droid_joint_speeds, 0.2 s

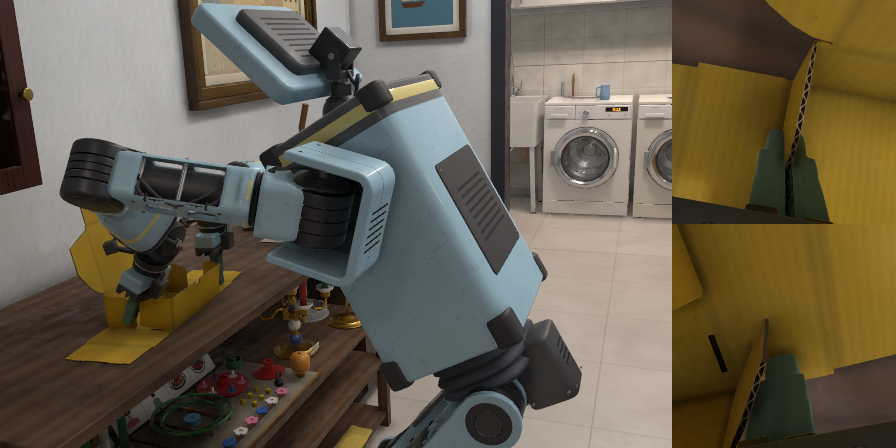R joints 106 33 -85 94 -101 89 -127, 529 -161 822, -1 -2 -100, 14 -99 2, 0. L joints 134 23 -125 105 -116 59 -81, 566 116 830, 47 4 -88, 9 -100 0, 2. Torso joints 376. Base. Camera -366 1176 1344, 39 -89 -25, -92 -39 -5

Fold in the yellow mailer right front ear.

[0.04, -0.43, 0.01, -0.54, 0.00, 0.01, -0.11, 1.00, 0.00, 0.00, 0.00, 0.00, 0.00, 0.00, 0.00, 1.00, 0.000, 0.000, 0.000, 0.00]
